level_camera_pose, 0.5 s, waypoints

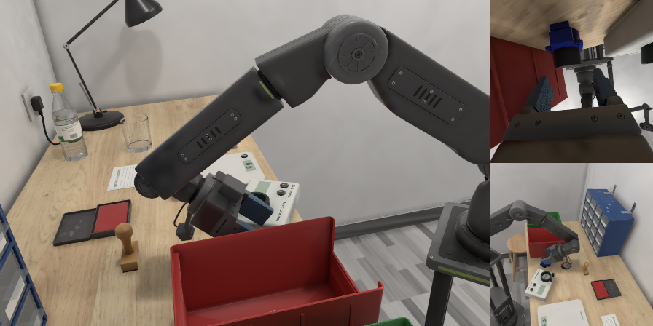R -3 377 518, 80 59 -11, 14 1 99, 68. Camera 455, -3 45 89, 100 7 0
R499594379580559489514501599068

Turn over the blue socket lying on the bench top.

R500607379580559488514500599068
